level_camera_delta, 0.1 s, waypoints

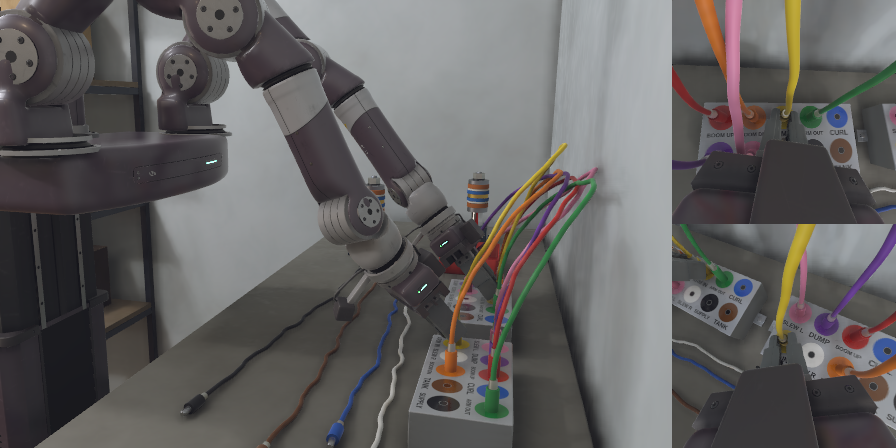R 158 304 784, 62 74 24, 35 1 -94, 12. L 263 307 973, 60 74 -28, -43 0 -90, 13. Base. Camera 1257, 0 20 98, 100 0 0

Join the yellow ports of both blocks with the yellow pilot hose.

R500498500500500500488 L500500500500500500487 B500500500
